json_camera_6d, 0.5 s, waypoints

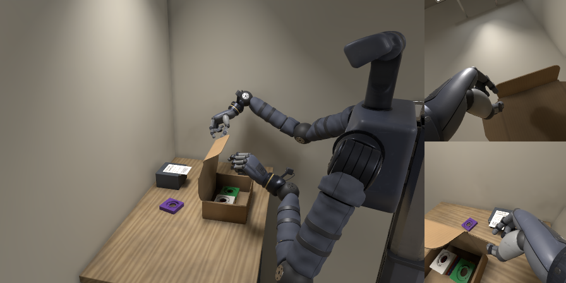R 26 -26 1438, -11 94 -32, -98 -5 18, 11, tips 15 28 124, 16 65 125, 6 44 75, -10 40 66, -21 39 60. L 74 80 1171, -80 3 60, 32 87 39, 10, tips 15 -29 124, 15 -64 125, 6 -43 74, -9 -40 67, -21 -39 60. Base. Camera 1618, 0 -92 -39
{"right": {"position": [0.026, -0.026, 1.438], "rotation": [-0.152, -0.329, -0.932, -0.982, -0.055, 0.179], "gripper": 0.011, "thumb": [0.015, 0.028, 0.124], "index": [0.016, 0.065, 0.125], "middle": [0.006, 0.044, 0.075], "ring": [-0.010, 0.040, 0.066], "little": [-0.021, 0.039, 0.060]}, "left": {"position": [0.074, 0.080, 1.171], "rotation": [0.505, -0.499, 0.704, 0.318, 0.866, 0.386], "gripper": 0.010, "thumb": [0.015, -0.029, 0.124], "index": [0.015, -0.064, 0.125], "middle": [0.006, -0.043, 0.074], "ring": [-0.009, -0.040, 0.067], "little": [-0.021, -0.039, 0.060]}, "base": [0.000, 0.000, 0.000]}

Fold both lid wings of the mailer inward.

{"right": {"position": [0.026, -0.026, 1.439], "rotation": [-0.152, -0.329, -0.932, -0.982, -0.055, 0.179], "gripper": 0.012, "thumb": [0.015, 0.028, 0.124], "index": [0.015, 0.065, 0.125], "middle": [0.006, 0.044, 0.074], "ring": [-0.011, 0.040, 0.066], "little": [-0.021, 0.039, 0.059]}, "left": {"position": [0.010, 0.082, 1.131], "rotation": [0.209, -0.684, 0.699, 0.776, 0.551, 0.307], "gripper": 0.011, "thumb": [0.015, -0.029, 0.124], "index": [0.015, -0.066, 0.125], "middle": [0.006, -0.043, 0.074], "ring": [-0.009, -0.040, 0.067], "little": [-0.022, -0.039, 0.059]}, "base": [0.000, 0.000, 0.000]}
